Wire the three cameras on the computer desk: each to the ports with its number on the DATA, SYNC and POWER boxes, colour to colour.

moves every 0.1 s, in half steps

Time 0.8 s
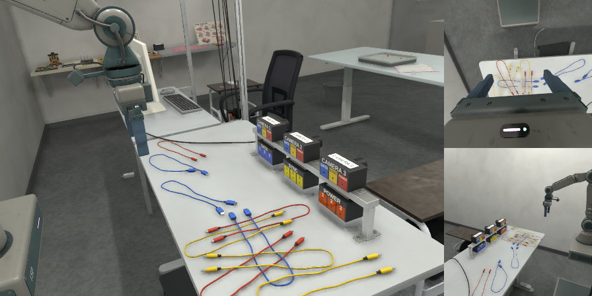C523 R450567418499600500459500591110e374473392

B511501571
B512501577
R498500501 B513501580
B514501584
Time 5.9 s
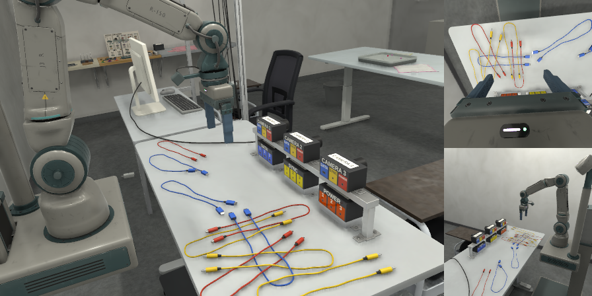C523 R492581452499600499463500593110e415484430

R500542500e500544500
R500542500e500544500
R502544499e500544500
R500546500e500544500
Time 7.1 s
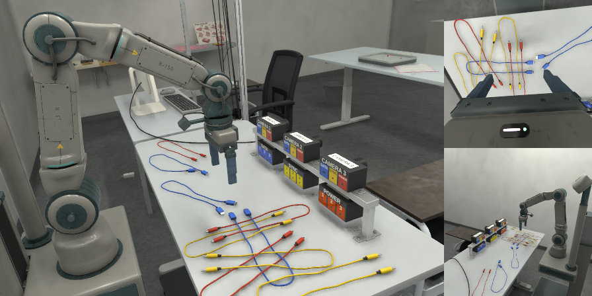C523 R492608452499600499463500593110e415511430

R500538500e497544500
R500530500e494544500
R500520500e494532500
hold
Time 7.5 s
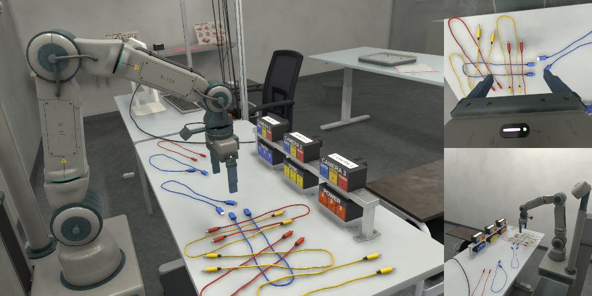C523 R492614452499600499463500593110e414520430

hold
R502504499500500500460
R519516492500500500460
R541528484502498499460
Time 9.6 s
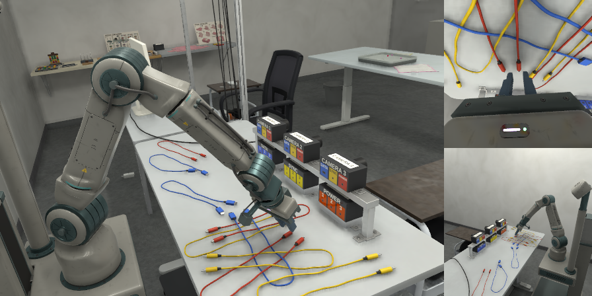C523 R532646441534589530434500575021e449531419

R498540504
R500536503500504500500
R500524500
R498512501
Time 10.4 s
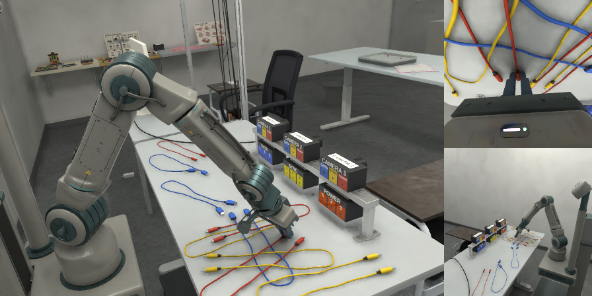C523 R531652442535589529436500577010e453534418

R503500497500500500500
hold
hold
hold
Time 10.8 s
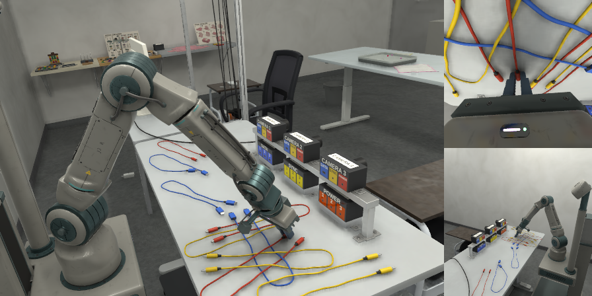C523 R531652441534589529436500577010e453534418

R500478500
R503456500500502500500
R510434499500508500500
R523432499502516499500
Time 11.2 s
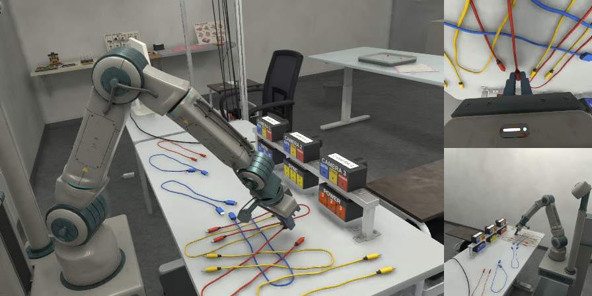C523 R533643441536589528439500579010e448531421

R547448500503526497500
R569472502502534496500
R589506509502536496500
R594528515502530496500
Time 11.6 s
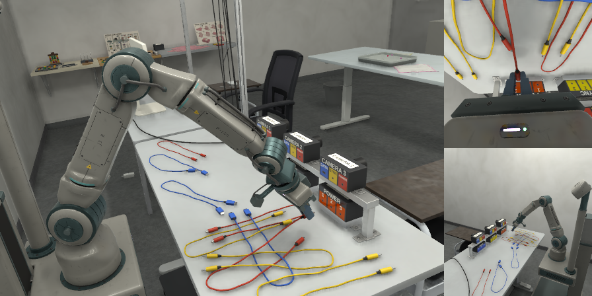C523 R548639442543588520458500591010e451532427

R582538517500518497500
R562532518
R537516513
R521506509
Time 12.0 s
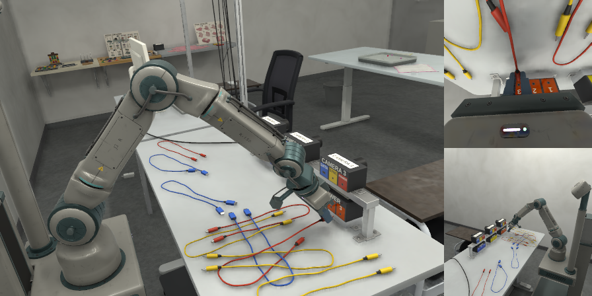C523 R559644445545588518463500593010e462540432

R510500502
R507500502
hold
hold
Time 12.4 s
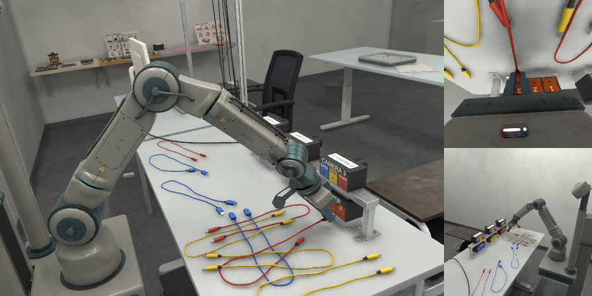C523 R560645446545588518463500593010e463541433

hold
hold
hold
hold
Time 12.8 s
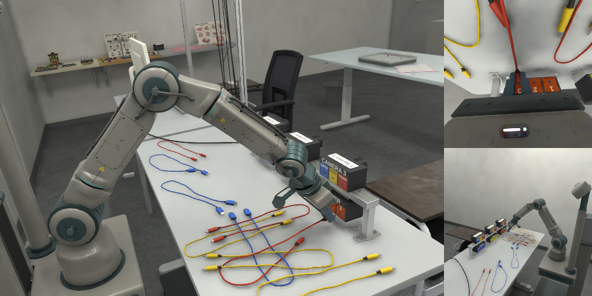C523 R560645446545588518463500593010e463541433

R508498504
R516498507501500502500
R516500507
R512500505
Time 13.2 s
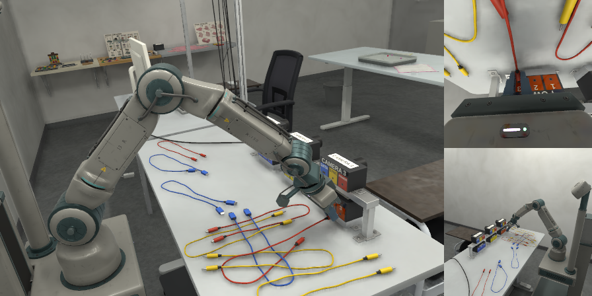C523 R563644446544588518463499593010e464542434

R511500504
R511500504
R511500504
R512498505
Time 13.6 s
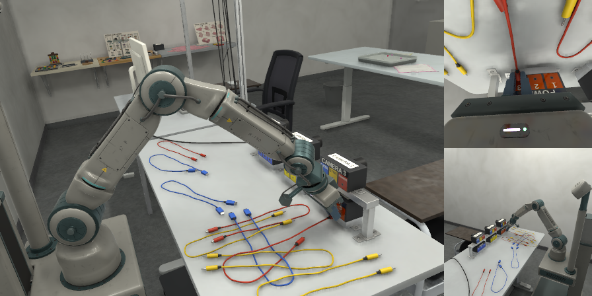C523 R565644447544588518463499593010e466543434

R514498507
R516500507
hold
hold
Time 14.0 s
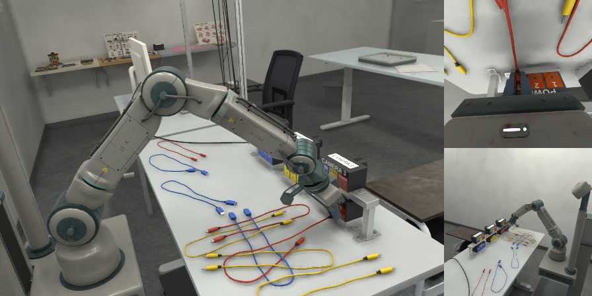C523 R565644447543589518463499593010e466544435

hold
hold
R515500506
R519500507
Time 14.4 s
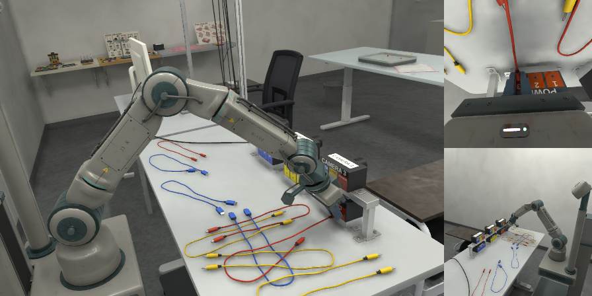C523 R566644448543588518463499593010e467544435

hold
R516500507
hold
hold
R512500505
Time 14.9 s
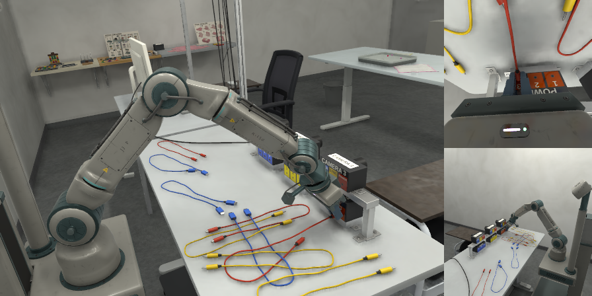C523 R566644448543589518463499593010e467545435

R507500502
R501500502
R497500500
R497498500500500497500
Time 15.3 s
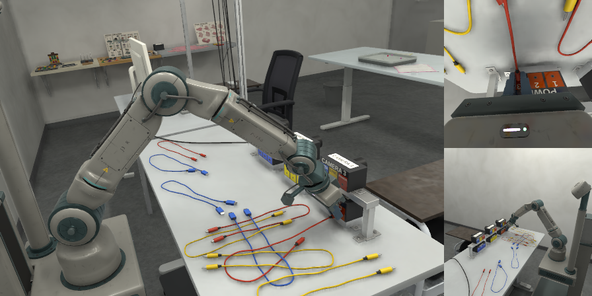C523 R566644448544588518463500593010e466544435

hold
R497498500
hold
R497498500500500500512
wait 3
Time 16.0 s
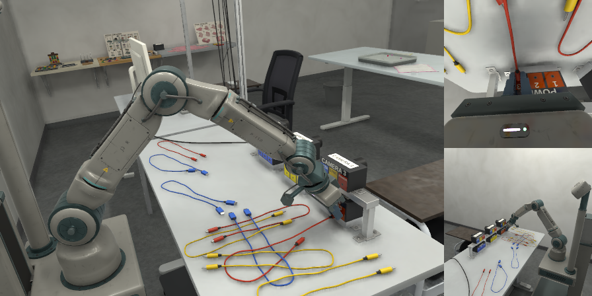C523 R566644448545588518463500593019e466544435

hold
hold
R497496500
R489476499
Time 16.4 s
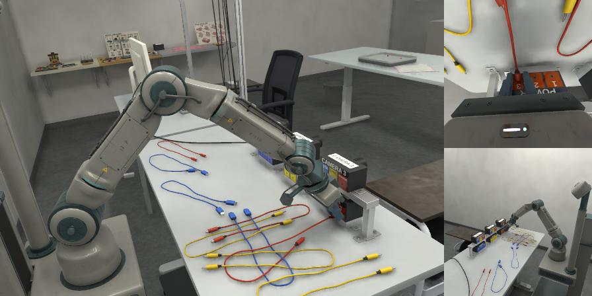C523 R565644448545588518463500593022e466543435

R476452502500496500500
R448436515500480500500
R424438531501462502505
R413450540500442503500e443460467
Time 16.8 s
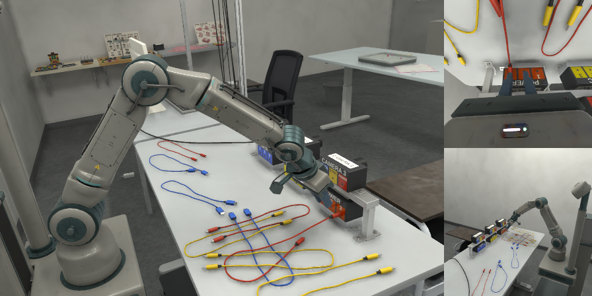C523 R556633451542588524451500587027e456536432

R414464544498428501500
R414472547498418501500
R412474545498416501500
R411480544497416503500
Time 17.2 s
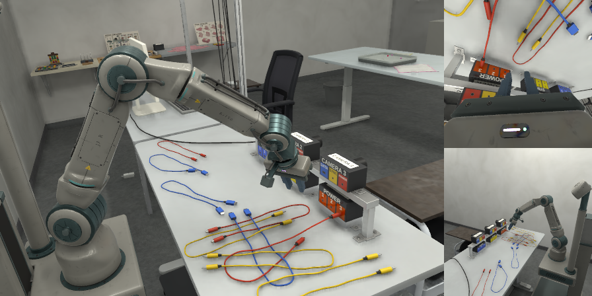C523 R538626460524588541413500550027e448531425

R410488542497418503500
R409506535498418501500
R410526529498420501500
R411548525498428501500
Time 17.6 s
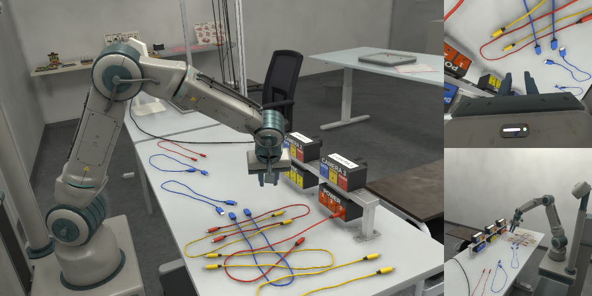C523 R520627467498589546400500495027e447530424

R414560523498440501500
R435568516500464500500
R464564510500486500500
R485546504
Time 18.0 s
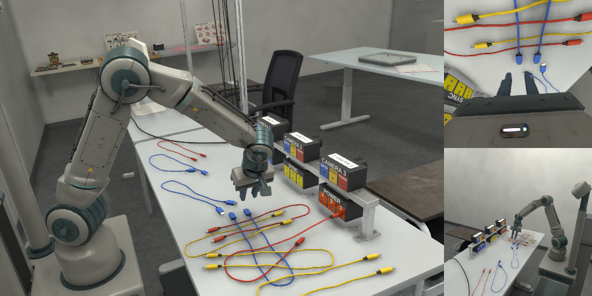C523 R507638470485589543406500467027e450532424

R496526501
R500510500
R502504499
hold
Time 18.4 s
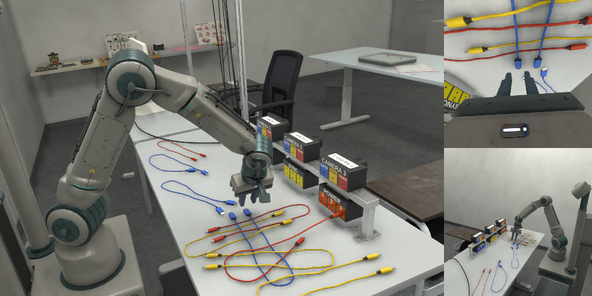C523 R506643471484589543406499467027e452533423

hold
R500500500
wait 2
R498516504500504500500
R497532505500506500500
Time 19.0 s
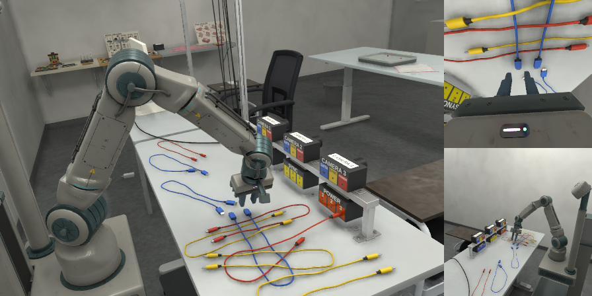C523 R506644471485589543405500468027e452533423

R495542504500506500500
R498540501500504500500
R500528500
hold
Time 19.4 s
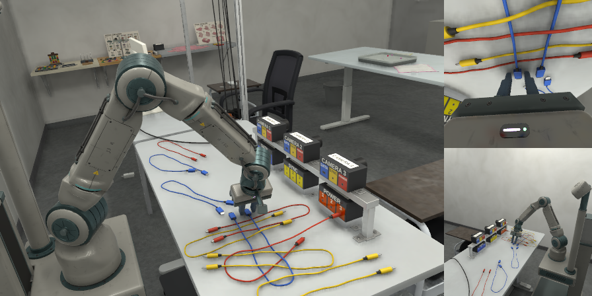C523 R505652471486589543404499471027e457536423

R500502500
R500500500500500500473
hold
hold
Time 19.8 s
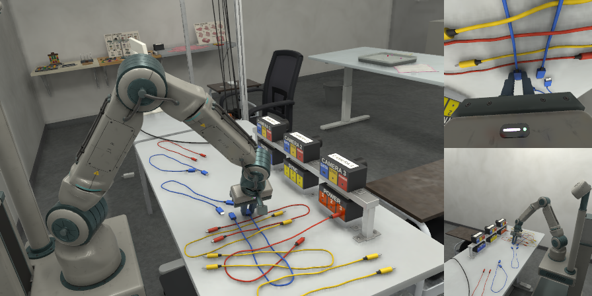C523 R505652471486589543404499471015e457536423

hold
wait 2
R500476503
R499450508500502500500
R499422533500508500500
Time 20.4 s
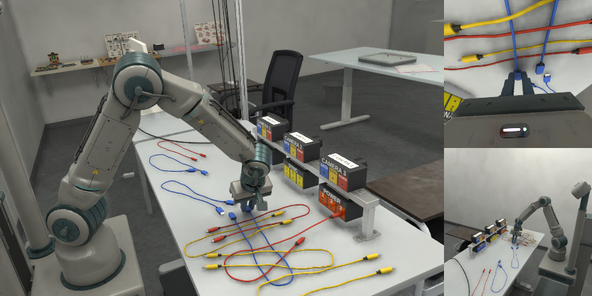C523 R505647472486589543404499471015e454534424

R498408559500516500500
R500408587500536500500
R501416601503558500500
R502428611504572499500
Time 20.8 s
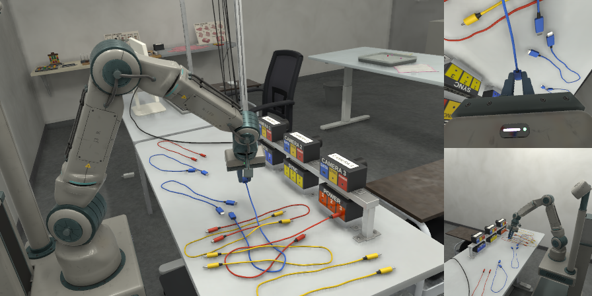C523 R506630488497589545400499495015e441527430

R502436614504576499500
R499454611503574500500
R497472605503570500500
R497494599502566499500
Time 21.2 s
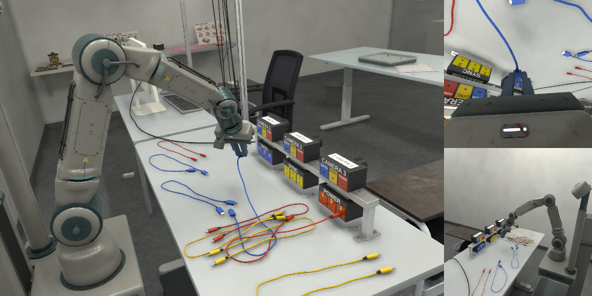C523 R506620510521589541411500545015e432525440

R501516594502564499500
R507536591503562500500
R512552589503564497500
R517566588503564497500e481554642
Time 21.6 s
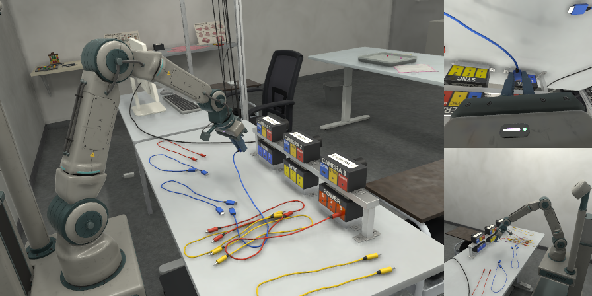C523 R508626529538588529439500579015e431529459

R524576584502552499500
R535578578502536499500
R545566559502520499500
R549548540
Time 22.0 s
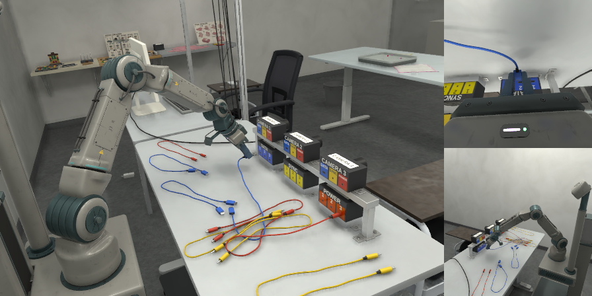C523 R514641545546587518463501593015e431543483

R542526519500502500500
R528510508
R512502505
R507498502
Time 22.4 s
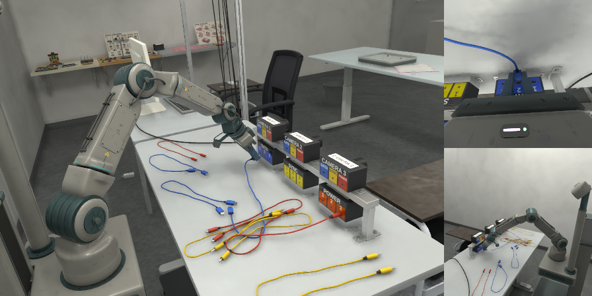C523 R521644547546587517464501593015e437549487

R503500500
hold
hold
R510500502502500499500
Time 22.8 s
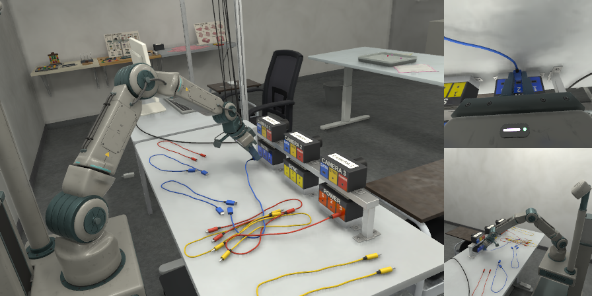C523 R521644547546587517463501593015e437549487

R518500506500502497500
R519500504
R514500504
R510500502
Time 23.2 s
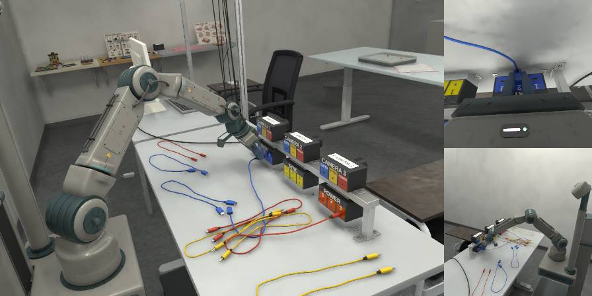C523 R524644548547587517464501593015e438551488

R510500505
R512500505
R515500506
R518500506
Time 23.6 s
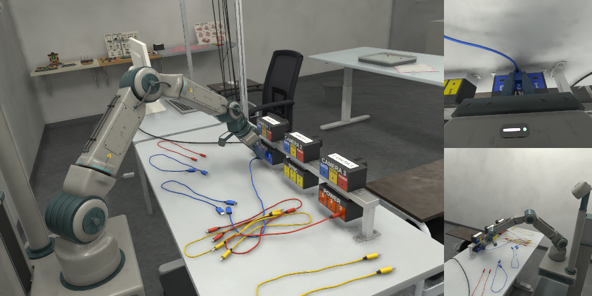C523 R525644549546587516464501593015e440552488

R519500507
R521500509
R521500509
hold
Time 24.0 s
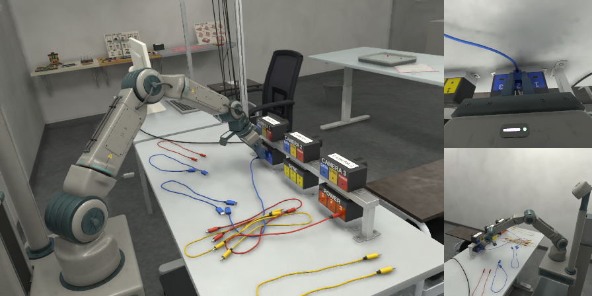C523 R526644549545588516464502593015e441553488

R522500508
hold
hold
R515500506
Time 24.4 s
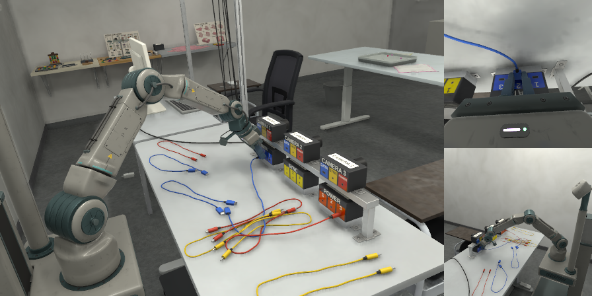C523 R526644549545588516464502593015e441553488

R510500502
R506500500
R500500497
R499500498
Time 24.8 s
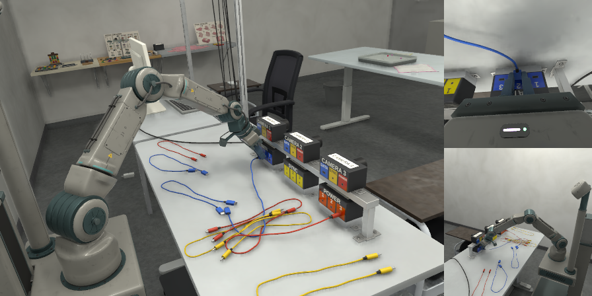C523 R526644549547587517464501593015e440552488

hold
hold
R500500497500500500512
R499500498
hold
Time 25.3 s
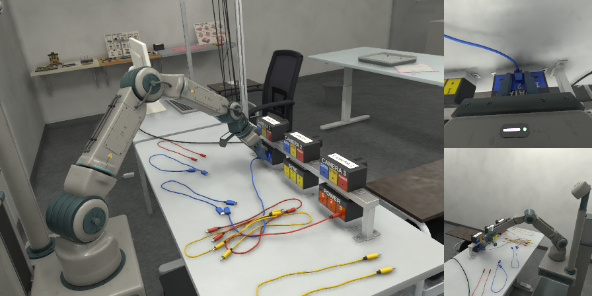C523 R526644549547587517464501593027e440552488

hold
R494484500
R486460496
R467436492500510500500
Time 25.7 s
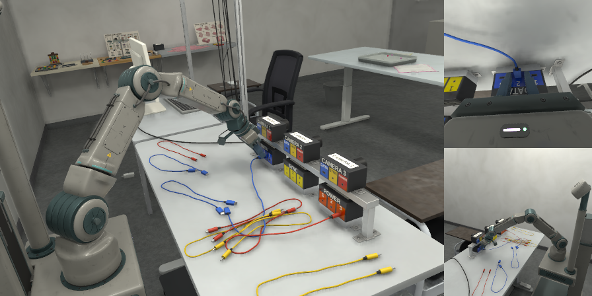C523 R525642549547587517464501593027e438550487

R442424484498528501500
R419426485500550503500
R408440484500568506500
R402462483500580506500
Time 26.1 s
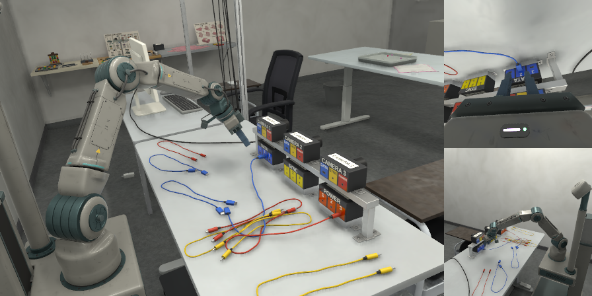C523 R510626546548588503494500600027e423543487

R398482484500584506500
R395502487501584504500
R395524487502584506500
R395542487502580506500
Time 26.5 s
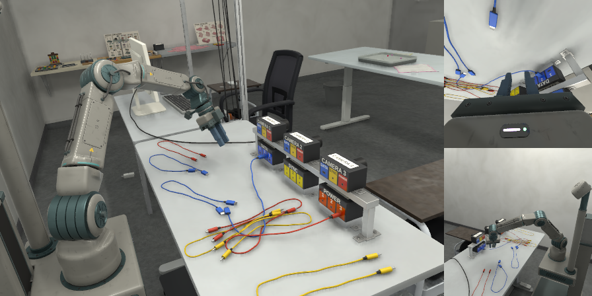C523 R492625543541589480544500590027e410547494

R395556487501570504500
R413562490500550503500
R442568497500524503500
R473556496
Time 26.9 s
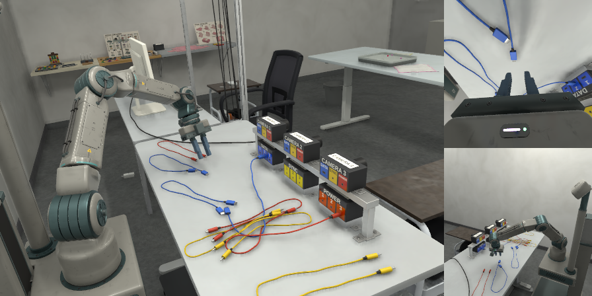C523 R472638541527590466578500563027e403552499

R490536498500500500500
R497516500
R501508502
hold
